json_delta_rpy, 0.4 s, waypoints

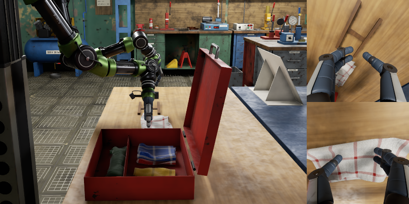R 500 35 27, 0 -1 -100, -2 100 -1, 76, tips 0 -47 146, 12 46 147, -12 46 147. L 520 287 142, 0 0 -100, 89 46 0, 22, tips 0 20 145, 12 -19 147, -12 -19 146. Base. Camera 527 -1522 545, 0 96 -27, 100 0 0

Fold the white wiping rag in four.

{"right": {"position": {"x": 0.3, "y": 0.2, "z": -10.6}, "grip": 0.61, "thumb": {"thumb_x": 0.0, "thumb_y": -0.3, "thumb_z": 0.0}, "index": {"index_x": 0.0, "index_y": 0.4, "index_z": 0.0}, "middle": {"middle_x": 0.0, "middle_y": 0.8, "middle_z": 0.0}}, "left": {"position": {"x": 0.0, "y": 0.0, "z": -0.1}, "grip": 0.19, "thumb": {"thumb_x": 0.0, "thumb_y": 0.6, "thumb_z": 0.5}, "index": {"index_x": 0.0, "index_y": -0.4, "index_z": -0.6}, "middle": {"middle_x": 0.0, "middle_y": -0.1, "middle_z": -0.1}}, "base": {"forward": 0.0, "left": 0.1, "turn_left": 0.0}}
